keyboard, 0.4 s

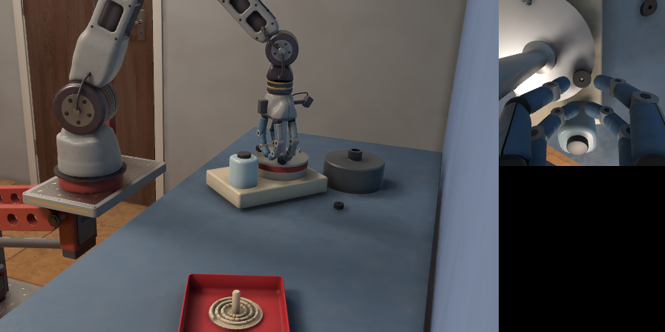R 82 433 1295, 0 100 0, 46 0 -89, 28, tips 18 -21 147, 18 22 147, -18 11 144, -18 -11 144. Camera 551, 1 34 94, 100 -4 0

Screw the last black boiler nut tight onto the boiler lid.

> d23 r22 s13 q26 z3 thumb 1 1 0 index 0 -3 0 middle 0 4 1 ring 0 -4 1
